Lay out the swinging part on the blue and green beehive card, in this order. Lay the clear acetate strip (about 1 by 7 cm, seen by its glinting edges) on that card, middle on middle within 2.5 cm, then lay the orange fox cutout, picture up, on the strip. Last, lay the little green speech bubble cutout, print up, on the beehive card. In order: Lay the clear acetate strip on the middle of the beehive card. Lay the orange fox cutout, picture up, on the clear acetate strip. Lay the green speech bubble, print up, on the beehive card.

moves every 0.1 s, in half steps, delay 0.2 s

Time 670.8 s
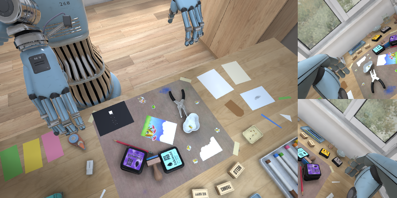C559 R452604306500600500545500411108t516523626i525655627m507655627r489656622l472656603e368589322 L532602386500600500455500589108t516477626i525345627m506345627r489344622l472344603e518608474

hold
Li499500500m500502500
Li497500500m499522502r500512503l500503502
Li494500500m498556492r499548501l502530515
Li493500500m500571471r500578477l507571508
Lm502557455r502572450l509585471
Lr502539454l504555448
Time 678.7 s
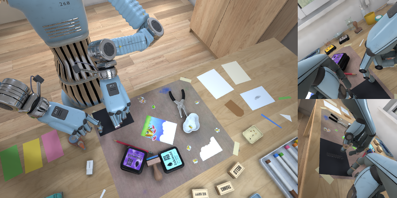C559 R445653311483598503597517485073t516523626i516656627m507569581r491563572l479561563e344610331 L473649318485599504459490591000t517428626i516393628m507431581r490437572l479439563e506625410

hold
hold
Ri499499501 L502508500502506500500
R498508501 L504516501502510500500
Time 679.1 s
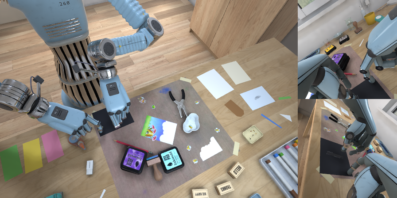C559 R445654311484599503598516485073t516523626i516656627m507569581r491563572l479561563e343610331 L473649318485599504459490591000t517428626i516393628m507431581r490437572l479439563e506625410

L505522503500512502500
R498506500 L503528503500512502500
L504522501500508500500
L502514500
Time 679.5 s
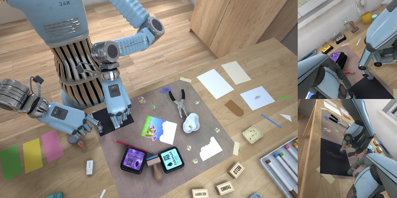C559 R445654311485599502598516486073t516523626i516656627m507569581r491563572l479561563e343610331 L473651318485599505463489592000t517428626i516393628m507431581r490437572l479439563e507625413

Ri500498501
Ri501498501 L500502500
hold
hold
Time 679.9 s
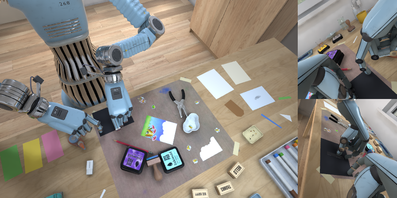C559 R445654311485599502598516486073t516523626i516656627m507569581r491563572l479561563e343610331 L474655319485599506468489594000t517428626i516393628m507431581r490437572l479439563e507626415

hold
L498502500
L498504500
L500504500
L500506502i500501500
hold
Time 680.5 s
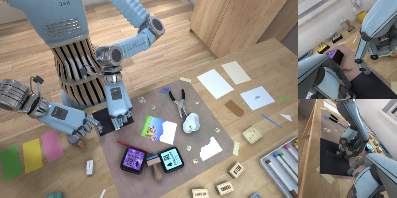C559 R445654311485599502598516485073t516523626i516656627m507569581r491563572l479561563e343610331 L473656319485599506468489594000t517428626i516393627m507431581r490437572l479439563e507627415

Ri500498501 L499506504
L496506509
L495506513
L493506519
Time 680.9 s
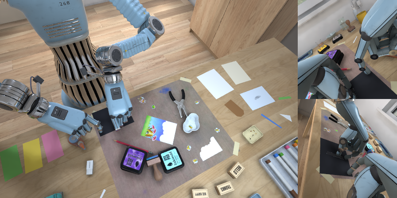C559 R445654311485599502598516485073t516523626i516656627m507569581r491563572l479561563e343610331 L473656319485599505468490594000t517428626i516393627m507431581r490437572l479439563e507627415

L492508523
Ri500497501 L489506526
L489506528i499502501
L488506530
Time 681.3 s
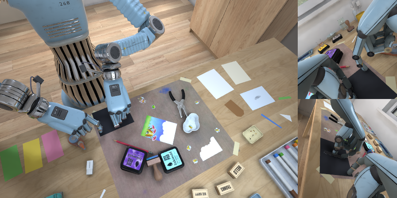C559 R445654311485599502598516485073t516523626i516656627m507569581r491563572l479561563e343610331 L472656323485599505468490594000t517428626i516393627m507431581r490437572l479439563e507628417

L488506530
L488506530
L488506530
Ri500497502 L488506530
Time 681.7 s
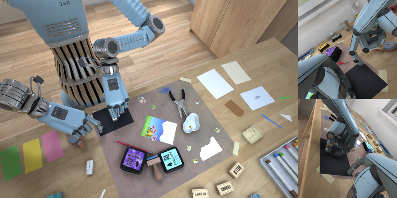C559 R445654311485599502598516485073t516523626i516655627m507569581r491563572l479561563e343610331 L470656329485599505468490594000t517428626i516394627m507431581r490437572l479439563e508629421

L488506530
L489506528i500502500
L490506522
L494506517
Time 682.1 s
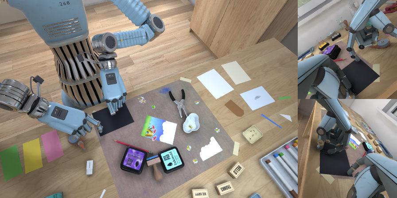C559 R445654311485599502598516485073t516523626i516655627m507569581r491563572l479561563e343610331 L467656335485599505468490594000t517428626i516394627m507431581r490437572l479439563e508630424

L495506511
L496506507
hold
Li500502501
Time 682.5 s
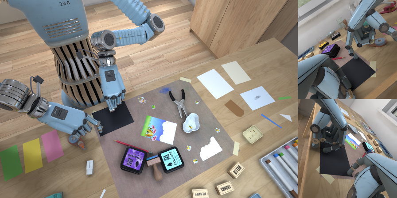C559 R445654311485599502598516485073t516523626i516655628m507569581r491563572l479561563e343610331 L466656337485599505468490594000t517428626i516394627m507432581r490437572l479439563e508631426

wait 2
Li500501501
L500506500
Ri500497501 L502502499
L502498499500502500500
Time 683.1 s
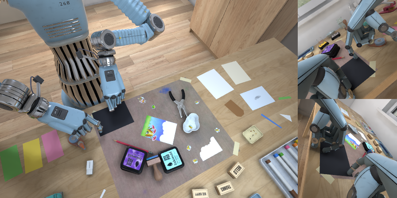C559 R445654311485599502598516485073t516523626i516655628m507569581r491563572l479561563e343610331 L466656337485599505468490594000t517428626i516395627m507432581r490437572l479439563e508631426

L502492499
L500486502494502499500
L498482508486504499500i500500499
L499486514478508499500
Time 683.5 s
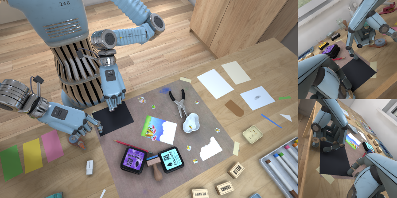C559 R445654311485599502598516485073t516523626i516655627m507569581r491563572l479561563e343610331 L466655337485599505469491595000t517428626i516394628m507432581r490437572l479439563e508630426

L500492518471510499500
L499498522467510500500
L498500524463512499500
L496500524463512499500
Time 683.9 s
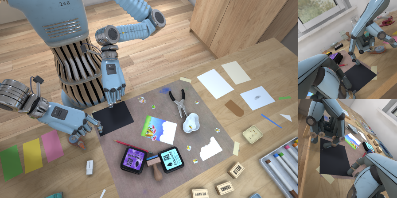C559 R445654311485599503598516485073t516523626i516655627m507569581r491563572l479561563e343610331 L466652339486599491473505596000t517428626i516394627m507431581r490437572l479439563e510631436

L499502522465512500500
L499502522464512497500
L499502522464512497500
L499502522463512499500t500501500i500499500
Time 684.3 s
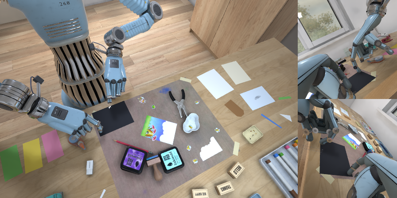C559 R445654311485599503598516485073t516523626i516655627m507569581r491563572l479561563e343610331 L466652343485593467482531593000t517428626i516394627m507431581r490437572l479439563e507634457

L499504522463512499500
L497506520465512500500t499501500
L498510518465512500500
L498514516466512498500
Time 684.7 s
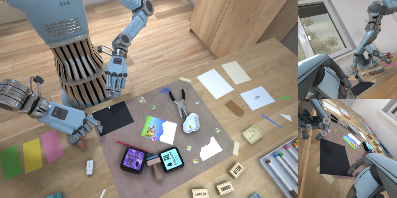C559 R445654311485599503598516485073t516523626i516655627m507569581r491563572l479561563e343610331 L465651347481579442493558581000t517429626i517393627m507431581r490437572l479439563e496639474

L499518514466510498500
L497522512465510500500
L497522512465512500500t500501500
L497520512463512499500
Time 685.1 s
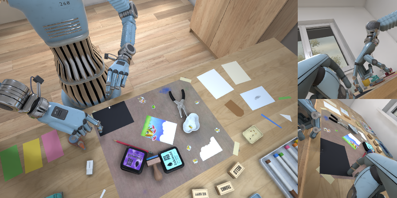C559 R445654311485599503598516485073t516523626i516655627m507569581r491563572l479561563e343610331 L464654350477562425500577564001t516429626i517393627m507431582r490437572l479439563e476648481

Ri501498502 L498518510463512499500
L496518507466512498500t500499500
L497518505467512498500
L497514503473510500500t500500501
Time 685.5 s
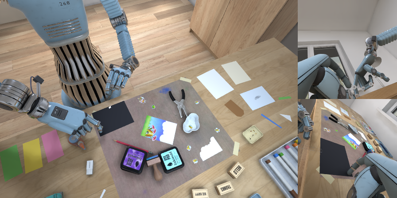C559 R445654311485599502598516485073t516523626i516655627m507569581r491563572l479561563e343610331 L464657352471542414505590543001t516430626i517393627m507431582r490437572l479439563e462655474

L500510502482508500500
L501504502490506500500t500501500
Ri500497501
hold
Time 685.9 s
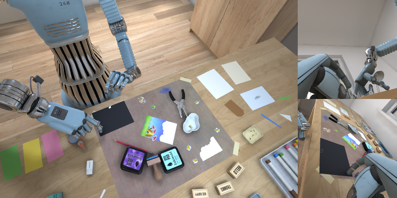C559 R445653311485599502598515485073t516523626i517655628m507569581r491563572l479561563e343610331 L463659353465524410508597523002t516430627i517393627m507431582r490437572l479439563e462658465

Ri500497500
hold
Ri500498501 L499502498
L498502493
L497500487
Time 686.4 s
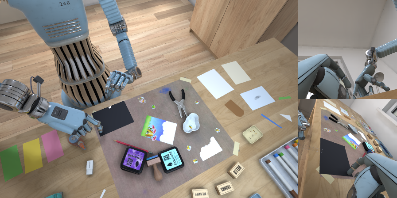C559 R445654311485599502598516485073t516523626i516655627m507569581r491563572l479561563e343610331 L463659353464523410508597522002t516431627i517393627m507431582r490437572l479439563e463658464

L494500482
L493500478498498500500
L493502478e489506477
L495502480e492504482
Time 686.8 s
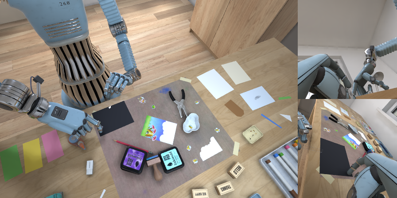C559 R445654311485599502598516485073t516523626i516655627m507569581r491563572l479561563e343610331 L462659351464523410508597522002t516431627i517393627m507431582r490437572l479439563e463659462

L497500487e497502489
L498500493
hold
Ri500497501
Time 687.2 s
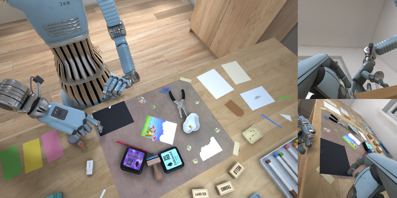C559 R445654311485599502598516485073t516523626i516655627m507569581r491563572l479561563e343610331 L461660347464522409508597521002t516431627i517393627m507431582r490437572l479439563e461660458

L500500500t500494500i500505500
Lt500490500
Lt500490499
Li501505500
Lt499496499
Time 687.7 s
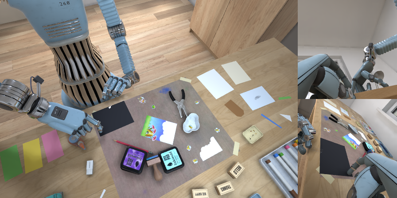C559 R445654311485599502598516485073t516523626i516655627m507569581r491563572l479561563e343610331 L461660347465522409508597521000t516428628i517395627m507430582r490437572l479439563e461660457

Lt499492498i500505500
Li500505500
Li500505500
Li501505500m500502500
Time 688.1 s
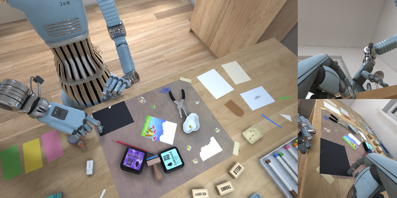C559 R445654311485599502598516485073t516523626i516655627m507569581r491563572l479561563e343610331 L461660347465522409508597521000t517423627i518399628m507429582r490437572l479439563e461660457

L500494500t499498500i501501500
L500488500t499497499i501502499m500502498r500500498l501500498
Ri499498502 L500482502t499493498i501506498m500501496r500500496l501500497
L500478502t499489496i501510497m500501496l501500496
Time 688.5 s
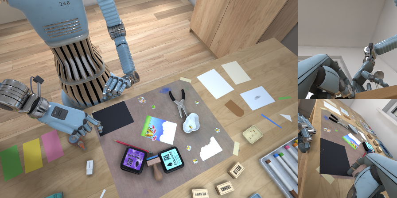C559 R445654311485599502598516485073t516523626i516655627m507569581r491563572l479561563e343610331 L461659347465522409508597521000t518420626i518403628m506429582r490437572l479439563e461660458

R498508500 L500480502t499490496i501510497m500501496r500500496l501500496
R498508500i500497501 L500486502t500490496i501510497m501501496r500500496l501500497
L500494500i501511497m501501496r500500496l501500497
Lr500500496l500500497
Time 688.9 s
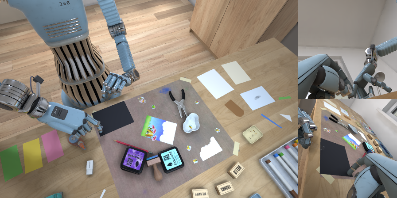C559 R445653311485599502598516485073t516523626i516655628m507569581r491563572l479561563e343610331 L461655347465523409508597521000t518417625i519406627m506428580r491437568l479439559e461659460

Lr499500496l500500497
Ri501498501 Lt499490496r499500496l500500497
L500498500
L505494497503498497500r500499498l500499497
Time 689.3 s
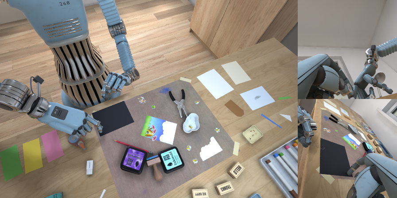C559 R445654311485599502598515486073t516523626i516655628m507569581r491563572l479561563e343610331 L460654347465522409508597521000t518417625i518406627m507428580r491438563l479439555e461659460

L510488492507496496500
L518480486513494491500m500501496r500498498
R498506500 L525472481517492488500
R498502500i500498501 L534464478522490485500
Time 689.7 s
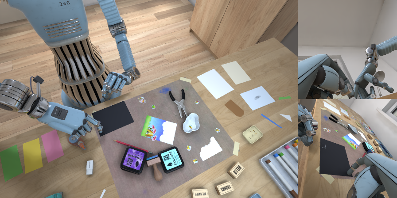C559 R445654311485599502598515485073t516523626i516655627m507569581r491563572l479561563e343610331 L462653346466525409510597523000t518417625i518406627m507427580r491438559l478438551e462659461

R500494502 L540462473525488481500r499498499
R504486507500502502500 L543468469525486481500
R511478515498504500500i500499500 L545476468527486482500
R520474528499506496500i500501499 L547486466528486480500
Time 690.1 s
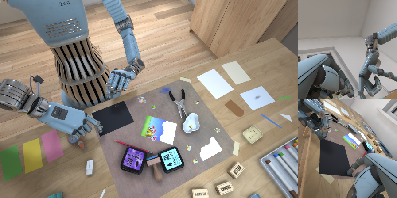C559 R445653311484599503598516485072t516523626i516654628m507569581r491563572l479561563e343610331 L469647341476543413519590540000t518417625i518406627m506427579r491436558l478438551e473655465

R531476541498508493500i500502499 L550492465526486480500
R542484556496512491500 L548492462525486481500
R549490568497514487500 L549494461527486482500
R554496575497516487500 L551496461528488480500
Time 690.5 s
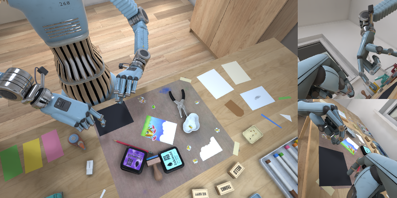C559 R448649315486599502597514482072t516523626i516654628m507569581r491563572l479561563e345610331 L479645335490560421525578557000t518417625i518406627m506427579r490435557l478438551e493645464

R556498575495516486500 L550496463528488480500
R556500574494518484500 L550496463528486480500
R555506569494518484500 L550498463528486480500
R555512563494520484500 L552504463528486480500
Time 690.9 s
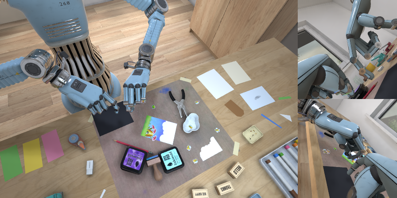C559 R460647330495600500595505470073t516523626i516655627m507569581r491563572l479561563e354619333 L490644327507575434529562573000t518417625i518406627m506427579r490435557l478438551e516623455

R556518557492522484500 L550510465528486480500
R554524548492524484500 L543520469528488480500
R550528541492524484500 L536528472525490481500
R541528533491520487500 L528530478520490484500
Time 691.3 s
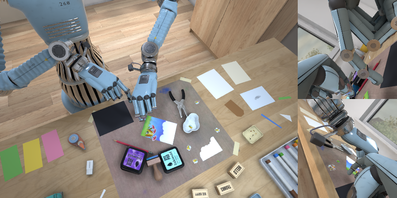C559 R474650346508600494589490455073t516523626i516655627m507569581r491563572l479561563e369632341 L503646318527585454528539588000t518417625i518406627m506427579r490435557l478438551e526599440

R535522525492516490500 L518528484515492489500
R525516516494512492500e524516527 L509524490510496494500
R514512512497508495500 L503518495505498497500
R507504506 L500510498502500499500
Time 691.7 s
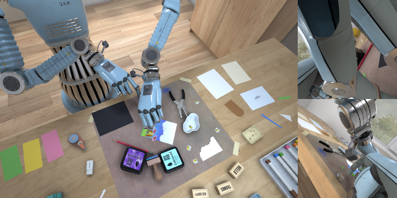C559 R483654352516598487580480443073t516523626i516655627m507569581r491563572l479561563e380642353 L510652314538587469525523594000t518417625i518406627m506427579r490435557l478438551e526592429

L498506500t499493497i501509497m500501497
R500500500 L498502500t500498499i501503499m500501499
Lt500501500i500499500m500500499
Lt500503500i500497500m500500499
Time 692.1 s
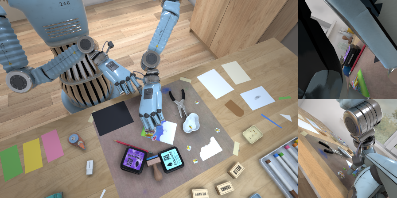C559 R487656354518597485576476439073t516523626i516655627m507569581r491563572l479561563e382643356 L511655313541587473524518595000t518417625i518406627m506427579r490435557l478438551e525592427

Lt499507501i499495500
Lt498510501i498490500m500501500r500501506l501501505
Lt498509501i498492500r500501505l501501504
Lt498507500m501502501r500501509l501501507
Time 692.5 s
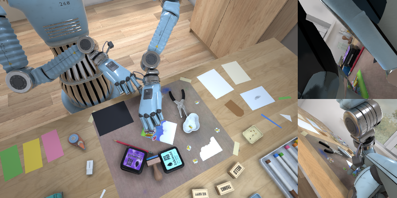C559 R487656354518597485576477440073t516523626i516655627m507569581r491563572l479561563e382643355 L511655313541587473524518595000t518420625i518402627m506428579r490435557l478438551e525593427

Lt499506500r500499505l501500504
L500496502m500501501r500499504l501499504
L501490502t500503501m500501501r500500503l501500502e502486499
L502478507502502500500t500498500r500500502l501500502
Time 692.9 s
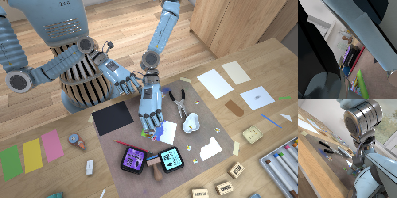C559 R487656354518597485576477440073t516523626i516655627m507569581r491563572l479561563e382643355 L511655313541587473524518595000t516429626i517395627m507430580r490436566l479439558e525593427

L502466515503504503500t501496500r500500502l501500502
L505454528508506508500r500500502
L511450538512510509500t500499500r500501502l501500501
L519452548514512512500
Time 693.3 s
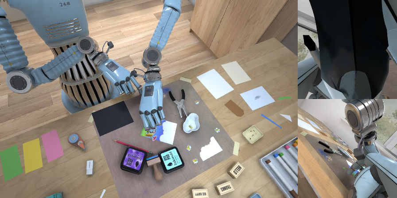C559 R487656354518597485576477440073t516523626i516655627m507569581r491563572l479561563e382643355 L512652314540587473525518595001t516430626i517395627m507431581r490436569l479439561e527587428

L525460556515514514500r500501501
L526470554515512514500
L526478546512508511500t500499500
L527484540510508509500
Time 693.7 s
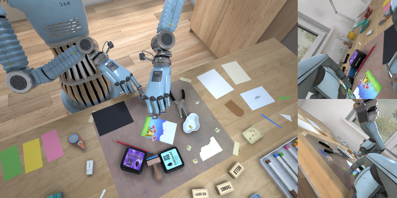C559 R487657354518597485576477440073t516523626i516655627m507569581r491563572l479561563e382643355 L515642325530593479533511594000t516429626i517395627m507431581r491437571l479439562e527569435

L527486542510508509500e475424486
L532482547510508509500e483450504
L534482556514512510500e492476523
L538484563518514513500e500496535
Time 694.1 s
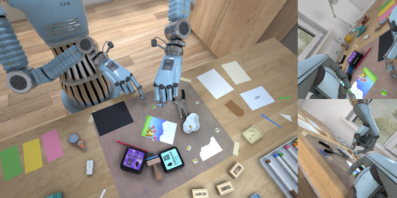C559 R487656354518597485576477440073t516523626i516655627m507569581r491563572l479561563e382643355 L520638335521596483538507592000t516428626i517395627m507431581r491437572l479439562e522551435

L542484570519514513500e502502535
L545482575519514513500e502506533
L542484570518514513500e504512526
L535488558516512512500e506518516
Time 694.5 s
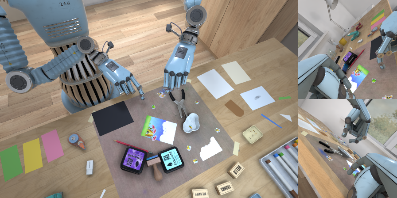C559 R487657354518597485576477440073t516523626i516655627m507569581r491563572l479561563e382643355 L528634348512599492547502588000t516428626i517394627m507431581r491437572l479439562e522549442

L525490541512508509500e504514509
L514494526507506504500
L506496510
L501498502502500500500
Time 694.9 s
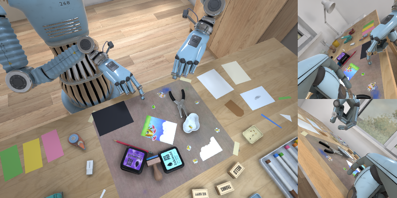C559 R487657354518597485576477440073t516523626i516655627m507569581r491563572l479561563e382643356 L535631361503600501554497584000t516428626i517394627m507431581r491437572l479439562e523552446

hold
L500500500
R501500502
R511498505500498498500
